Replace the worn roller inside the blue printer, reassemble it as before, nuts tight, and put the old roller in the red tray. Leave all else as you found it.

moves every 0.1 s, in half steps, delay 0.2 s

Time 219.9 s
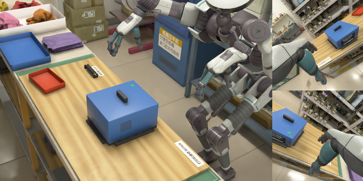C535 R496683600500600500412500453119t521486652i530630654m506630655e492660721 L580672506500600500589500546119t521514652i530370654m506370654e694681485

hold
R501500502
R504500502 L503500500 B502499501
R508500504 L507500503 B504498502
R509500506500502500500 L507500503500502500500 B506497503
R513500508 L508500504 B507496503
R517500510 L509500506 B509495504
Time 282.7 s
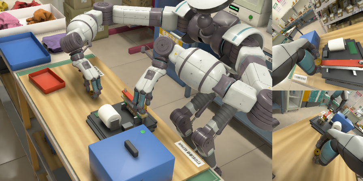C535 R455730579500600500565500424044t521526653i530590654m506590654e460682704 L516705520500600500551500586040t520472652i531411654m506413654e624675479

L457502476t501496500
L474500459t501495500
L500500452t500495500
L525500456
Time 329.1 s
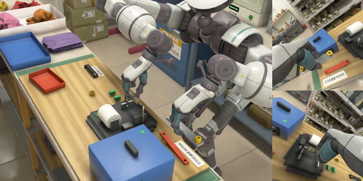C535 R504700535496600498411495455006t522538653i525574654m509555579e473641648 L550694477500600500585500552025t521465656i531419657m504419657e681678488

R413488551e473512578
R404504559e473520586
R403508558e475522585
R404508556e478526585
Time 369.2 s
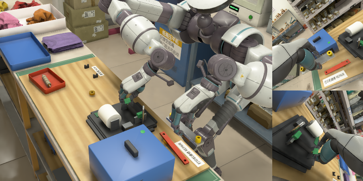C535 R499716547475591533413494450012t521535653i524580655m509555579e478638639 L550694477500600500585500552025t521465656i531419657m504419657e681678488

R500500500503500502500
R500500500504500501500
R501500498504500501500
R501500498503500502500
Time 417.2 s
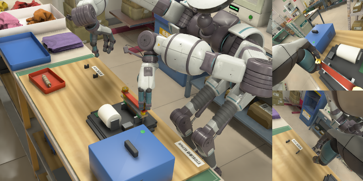C535 R467687601500600500563500577041t522527653i530588655m506589654e472626684 L516704521500600500499500600020t522465653i530422655m506427654e612646486

L500500500t502485496i499509497m500505498
Lt502484496i499510497
hold
hold
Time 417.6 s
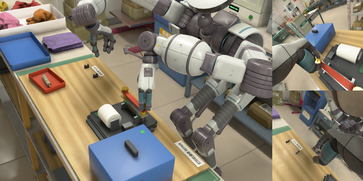C535 R467687601500600500563500577041t522527653i530588655m506589654e472626684 L516704521500600500499500600019t522464653i530422655m506427654e612646486

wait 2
Lt502486496i500509497
L500500500500502500500t501494499i500504499m500502500
Lt500501500i500499500m500499500
L500500500500502500500
Lt500501500i500499500
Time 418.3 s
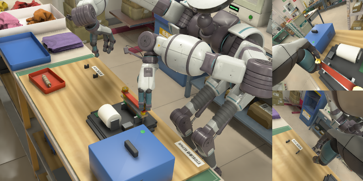C535 R467687601500600500563500577041t522527653i530588655m506589654e472626684 L516704521500600500500500600020t522464653i530422655m505427654e612647486

L498500499500502500500m500499500
L498502493t500502500i500498500m500498500
L503502487t500505500i500495500m500492500
L519502479t500509499i500491500m500487500
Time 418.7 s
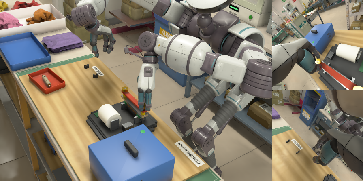C535 R467687601500600500563500577041t522527653i530588655m506589654e472626684 L516704521500600500501500600023t522466653i530420655m505425654e613647486

L534502471t500508499i500494500
L528502458
L509500451i500499500
L481500457t501497500m501499500e506500499
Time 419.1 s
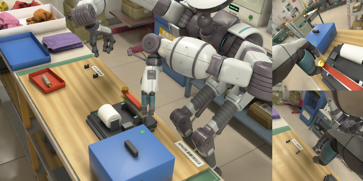C535 R467687601501600499563500577041t522527653i530588655m506589654e472626684 L520705516500600500501500600045t521479653i530412655m505413654e618648485

L460500470t503494500e481492505
L448502497t506495500
L447502522t510498501
L466502542t507504502
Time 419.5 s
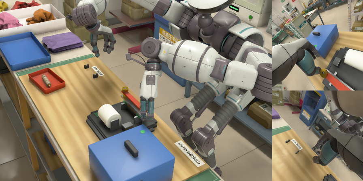C535 R467687601500600500563500577041t522527653i530588655m506589654e472626684 L518705508500600500501500600043t514475652i530412655m506412654e621649484

L490502554t504507502
L519500546500500500500t501506501e491490505
L539500528t499503500
L546500503t497499500
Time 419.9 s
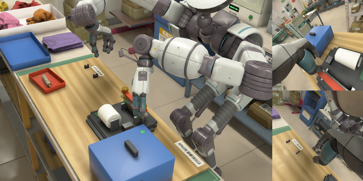C535 R466687601501600500563500577041t522527653i530588655m506589654e472626684 L511705515500600500501500600040t525472653i530412655m506412654e611648486

L543500481
L527500463t497496500
L506502451t498494499
L479502455t500493499e507502498
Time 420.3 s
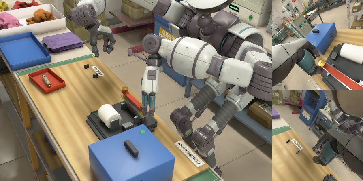C535 R467687601500600500563500577041t522527653i530588655m506589654e472626684 L521705516500600500501500600045t522477654i530412655m506412654e618649485

L459502468t503494500e478494505
L450500496
L451500520t505500501
L469500542t504503501
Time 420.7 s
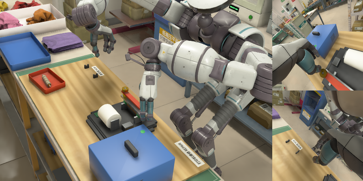C535 R467687601500600500563500577041t522527653i530588655m506589654e472626684 L518705508500600501501499600037t517469652i530412655m506412654e620649484

L491500549t502505501
L519500543t500506500e493488505
L539500528t499505500
L547500505t497504500
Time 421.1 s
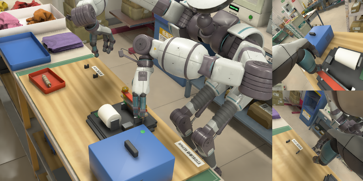C535 R466687601501600500563500577041t522527653i530588655m506589654e472626684 L511705517500600500501500600037t524469653i530412655m506412654e611648486

L545502482
L528502461t497499500
L507502449t498497499
L479500455
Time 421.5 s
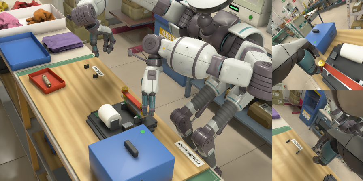C535 R467687601500600499563500577041t522527653i530588655m506589654e472626684 L521705516500600500501500600044t522476654i530412655m506412654e618648485

L458500469t502496499e479496504
L448502494t504497500e460488509
L451500520t507501501
L469500542t505503501
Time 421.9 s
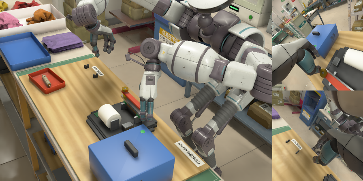C535 R467687601500600500563500577041t522527653i530588655m506589654e472626684 L516705508501600501501499600037t517469652i530412655m506411654e620650484

L492502552t503506502
L518502545t500507502
L535500530t499505501
L527500514e513494500
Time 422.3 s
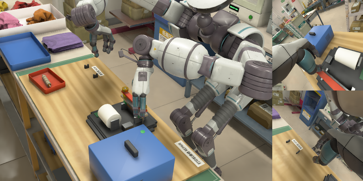C535 R466687601501600500563500577041t522527653i530588655m506589654e472626684 L511706517500600500501500600039t524471653i530412655m506412654e611648486

L512500504t498501500
Lt498499499
Lt498498499
hold
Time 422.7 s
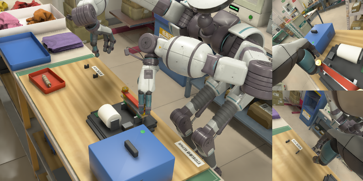C535 R467687601500600500563500577041t522527653i530588655m506589654e472626684 L516706519500600500501500600042t523475654i530412655m506412654e613648486

hold
L499500507
L503500512t500499500
L525500497
L544500474
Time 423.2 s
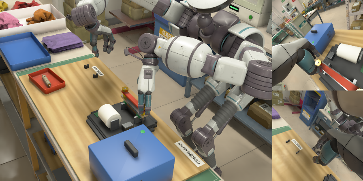C535 R467687601500600500563500577041t522527653i530588655m506589654e472626684 L516706520500600500501500600041t521473653i530412655m506412654e613648486

L529498451
L499500443
L472502452e504502498
L455502469e482494503
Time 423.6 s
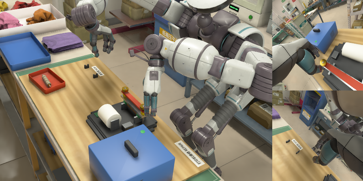C535 R467687601500600500563500577041t522527653i530588655m506589654e472626684 L522705516500600500501500600040t521472653i530412655m506412654e621650484

L451500497t504500501e460490509
L451498523t506503501e448492510
L471498543t504505501e453492511
L493500551t502507501e470490509
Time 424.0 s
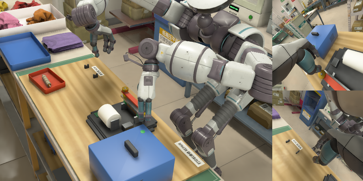C535 R467687601500600500563500577041t522527653i530588655m506589654e472626684 L515706508501600501501499600037t520469652i530412655m506411654e618649484

L519500546t500507501
L535498533t498502500
L528500525
L511502522t498498500
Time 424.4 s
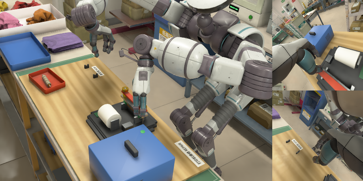C535 R466687601501600500563500577041t522527653i530588655m506589654e472626684 L512706518500600500501500600041t524473654i530412655m506412654e611648486

L499502514
hold
hold
hold
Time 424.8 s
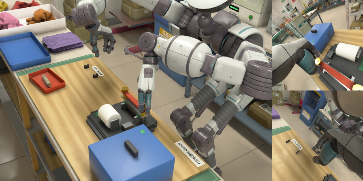C535 R467687601500600500563500577041t522527653i530588655m506589654e472626684 L516706522500600500501500600041t522473654i530412655m506412654e612648486

hold
hold
L500500500t499496500i500504500m500503500
L501500498t499494500i500505500m500505500
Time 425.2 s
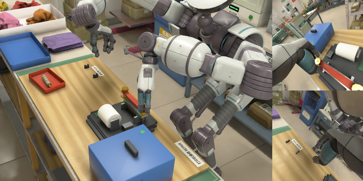C535 R467687601500600500563500577041t522527653i530588655m506589654e472626684 L516706522500600500501500600040t522472654i530412655m506412654e612648486

L503500500i500505500
Lt500494500i500505500m500505500
L500500500t500495500i500505500m500505500
Lt500495500i500501500
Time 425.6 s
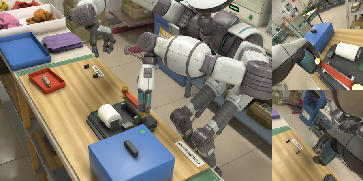C535 R467687601500600500563500577041t522527653i530588655m506589654e472626684 L516706522500600500501500600030t521467654i530417655m506416654e612648486

Lt500495499m500505500
Lt500500499m500505500
Lm500505500
Lt501492498i500506498m500502499
